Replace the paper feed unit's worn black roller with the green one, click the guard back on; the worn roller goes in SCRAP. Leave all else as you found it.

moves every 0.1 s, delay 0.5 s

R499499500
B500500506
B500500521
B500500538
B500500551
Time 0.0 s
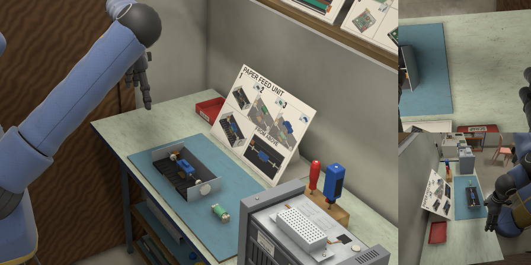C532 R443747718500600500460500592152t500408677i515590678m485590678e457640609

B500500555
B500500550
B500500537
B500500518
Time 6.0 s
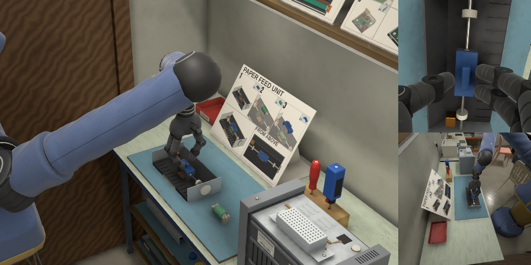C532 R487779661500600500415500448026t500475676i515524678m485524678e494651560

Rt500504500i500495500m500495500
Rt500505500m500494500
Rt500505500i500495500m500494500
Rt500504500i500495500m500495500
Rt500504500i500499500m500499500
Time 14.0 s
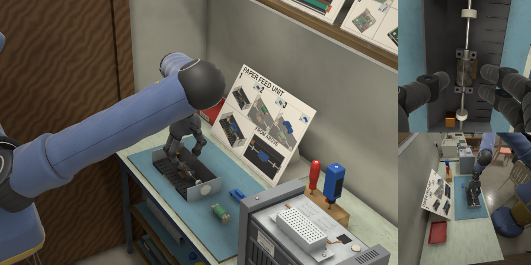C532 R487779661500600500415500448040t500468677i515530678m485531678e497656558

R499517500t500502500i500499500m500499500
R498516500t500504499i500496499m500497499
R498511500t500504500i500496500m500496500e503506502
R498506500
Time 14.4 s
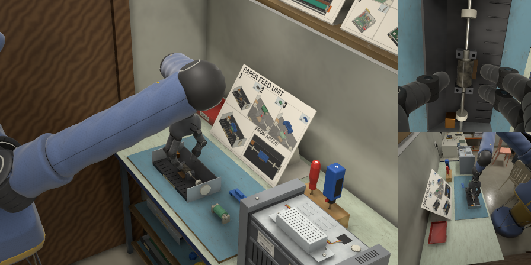C532 R487779661500600500415500448040t500468677i515530678m485531678e497656558

R499501500t500503501i500497501m500496501
Rt500504501i500497501m500496501
Rt500504500i500496500m500496500
R499499500t500505500i500495500m500495500
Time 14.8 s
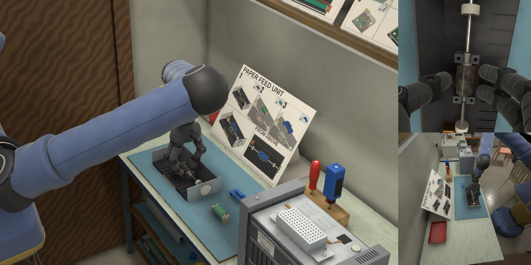C532 R487787661500600500415500448034t500472676i515528677m485528678e499660560

Rt500501500i500499500m500499500
Rt500505498i500497499m500496499
R499497500t500508497i500494498m500494498
R499490500t500511496i500492497m500492497
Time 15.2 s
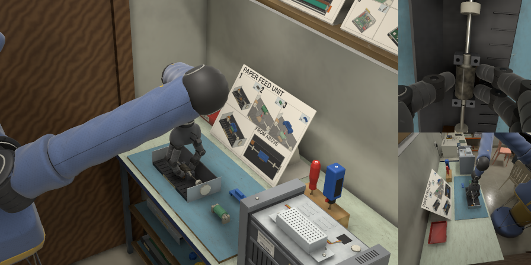C532 R487788661500600500415500448025t500476677i515524678m485523678e499661561

R499480501m500492497
R499471504m500491497
R498467510500499500500
R498473523499494498500e489483521
R499482535498489497500e487483540
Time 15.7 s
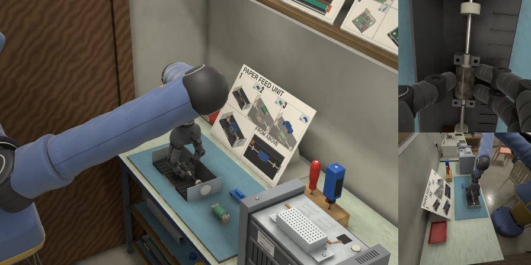C532 R487788661500600500415500448022t500478677i515522678m485522678e499661560

R499491546497487496500
R499496552498486495500
R499499553498485495500
R499499554499485495500e482497557
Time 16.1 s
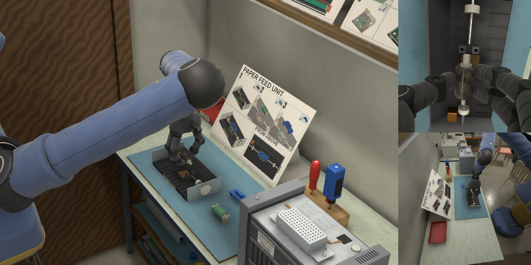C532 R487776664500600501415501447021t500478677i515522678m485522678e497656559

R499499554499485495500e479498555
R500498554499485495500e478500554
R502499553499485495500e477502552
R504498554499484494500
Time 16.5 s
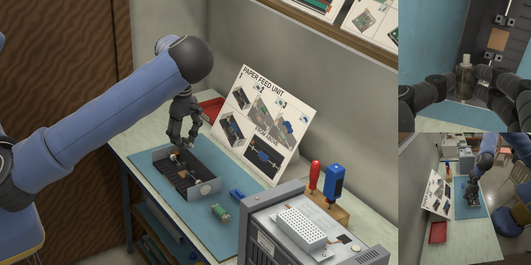C532 R487773684506600497428503431021t500478677i515522678m485522678e490650580

R506499554499483494500
R508499552499483494500
R512499550499484495500
R516498551499485495500
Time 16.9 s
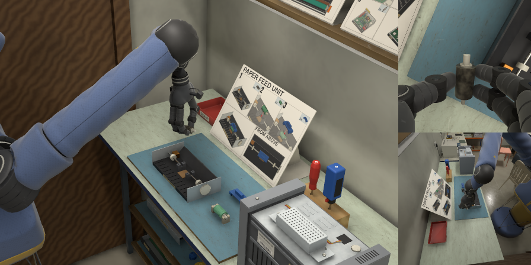C532 R487773707513599496445504417021t500478677i515522678m485522678e481648604

R521498549499486494500e479522542
R523499548499486494500e485531540
R527500545499486495500e490538537
R530499544499486495500e488539535
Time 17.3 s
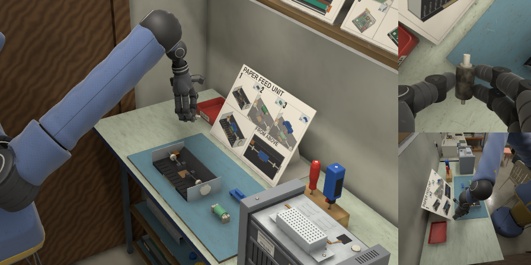C532 R490773730520598497467504406021t500478677i515522678m485522678e469650625

R531499542499485494500e485541536
R530500540499485494500e481541536
R524501531500488495500e484537531
R517501522500491496500e489532521
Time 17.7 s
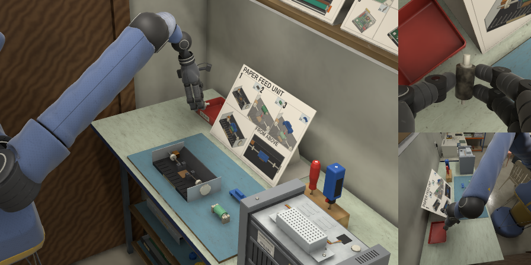C532 R499773751526596499488503401021t500478677i515522678m485522678e460658643

R511503512500495497500e493526514
R507504507
R503504503
R501503501
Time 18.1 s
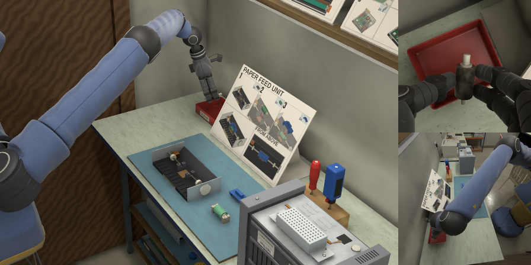C532 R512773768531595503509500400021t500478677i515522678m485522678e453674659

R500501499501500499500
hold
hold
hold
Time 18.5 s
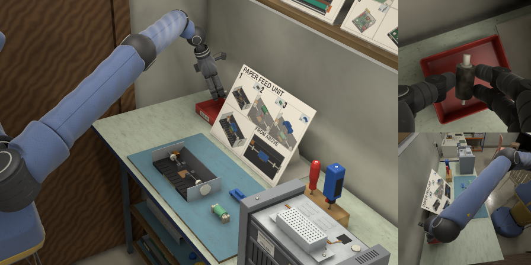C532 R516775774533594505515499401021t500478677i515522678m485522678e449684666

hold
hold
R499499498
R498499497
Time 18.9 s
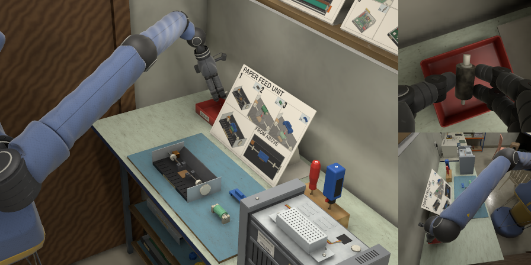C532 R516776774534594505515500401021t500478677i515522678m485522678e449684665

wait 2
R499499499
hold
R498503499500501500500
R497510500500502500500
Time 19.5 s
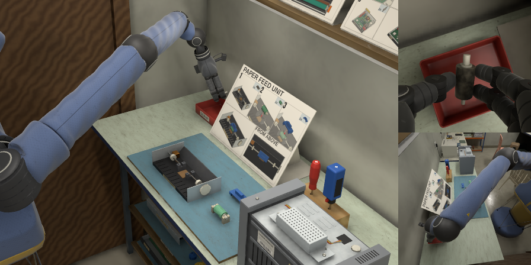C532 R516776774534594505515500401021t500478677i515522678m485522678e450684665

R496518500500503500500
R497524500
R498525499
R498523499
R498517499e503521504
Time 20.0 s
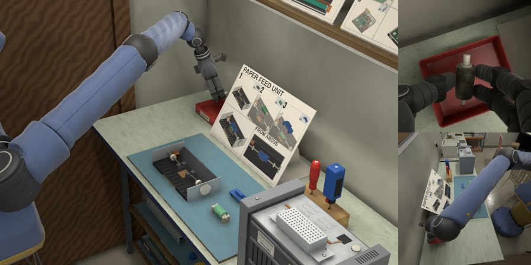C532 R516777773534594505515500401021t500478677i515522678m485522678e450684665

R499510499e503520504
R500506498t500505498i500496499m500496499
R499504499t500499500i500499500m500499500
R498502500t500498500i500502500m500502500
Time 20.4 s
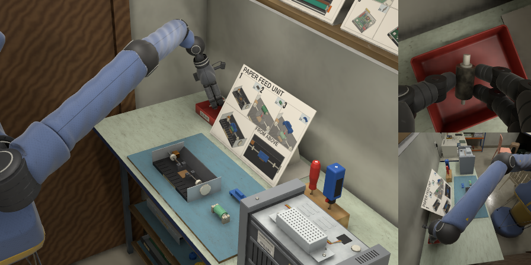C532 R516786774534594504512500401021t500478677i515522678m485522678e451690666

Rt500498500i500503500m500503500
Rt500497500i500504500m500504500
hold
Ri500501500m500503500
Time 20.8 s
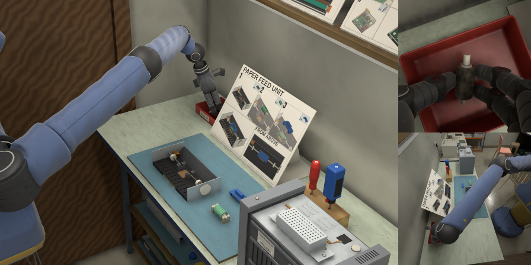C532 R516792774534594504512500401021t500478677i515522678m485522678e453694666

Rm500503500
Rm500503500
R499493499t500495500i500504500m500507500
R499483499m500508500
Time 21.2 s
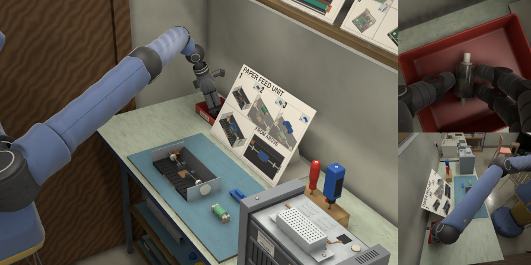C532 R515793774534594504512500401027t500475677i515525678m485524678e453695666

R498471498i500504500m500504500
R497460497m500500501
R491460491500502500500m500498500
R481467481500505501500
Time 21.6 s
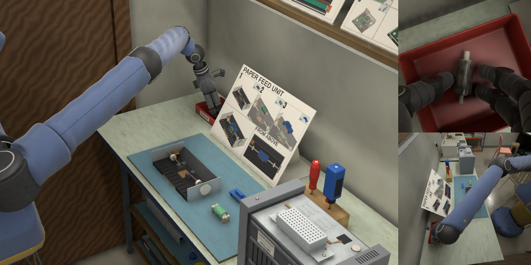C532 R515793774534594504512500401030t500473677i515526678m485526678e453695666

R472481471501508503500
R466491464501510504500
R465497457501510504500e522471466
R470499451501510504500e521468462
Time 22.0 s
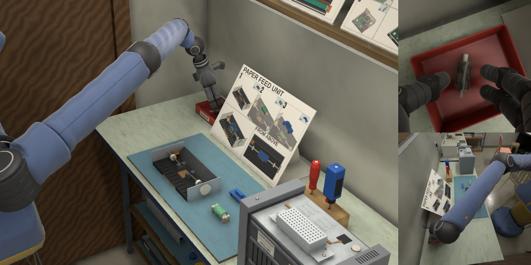C532 R515783773534594505512500401040t500468677i515530678m485532678e452689665

R479498447500510504500e520471461
R487499444500511505500e524479459
R494501442501512505500e528487456
R499501442501513505500e529493454
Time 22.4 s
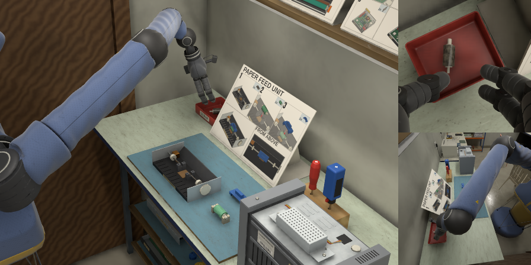C532 R505773763532595503502502400040t500468677i515530678m485531678e460675653

R503500442501513505500e521487456
R505499443501512505500e518486456
R506499443500512505500e522493453
R508500444500511505500e524500452
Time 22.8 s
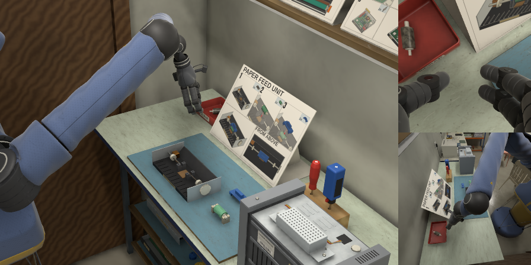C532 R495773741529596501487505401040t500468677i515530678m485531678e469660635

R509500444501511504500
R509500444501511504500
R509499443500511504500
R509499444500511504500e515504449
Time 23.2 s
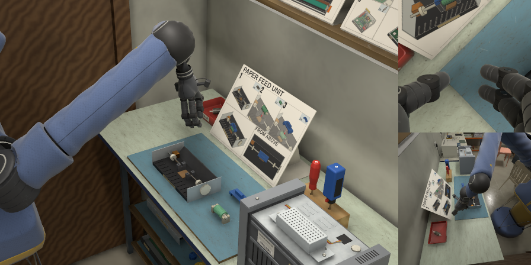C532 R496773716524597499469506405040t500468677i515530678m485531678e479653614

R508499444500511504500e513504446
R508499444501510504500e512507445
R509499444501510503500e510508444
R509499444501511503500e507509444
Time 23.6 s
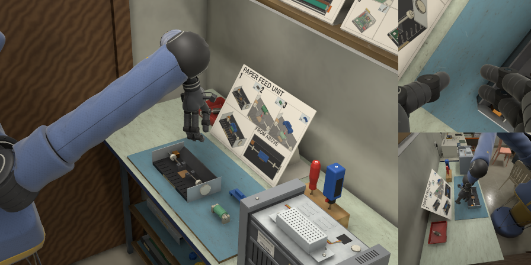C532 R500773692518598498454507411040t500468677i515530678m485531678e489653590

R508499444500511504500e505511444
R508499444500510504500e503512444
R508499445501510503500e500513443
R508499445501510503500e498514443
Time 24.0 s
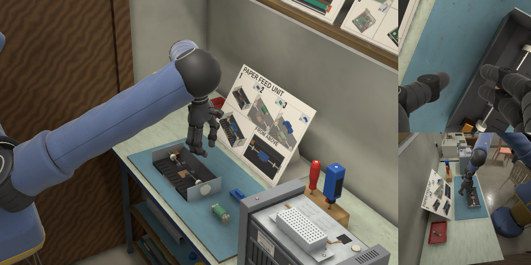C532 R505773668512599498441506420040t500468677i515530678m485531678e495654566

R508499445500511503500e496516444
R509499446500511503500e494518445
R507504451500509503500e494519451
R506510461500507503500e496519462
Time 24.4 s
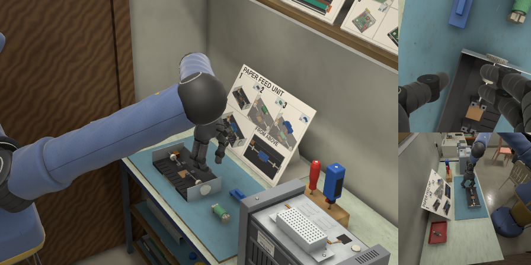C532 R509773644507600498429504430040t500468677i515530678m485531678e497658541

R503514476500505502500e499516478
R501514489
R499509497
R498505500
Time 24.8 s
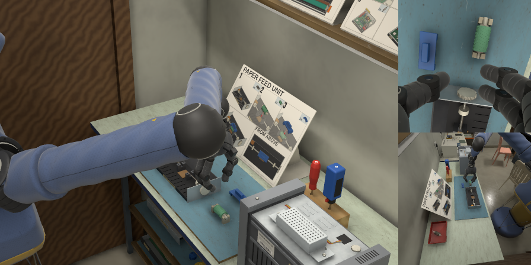C532 R513773620503600500418502442040t500468677i515530678m485531678e495664515

R498502500
R499500500
hold
hold
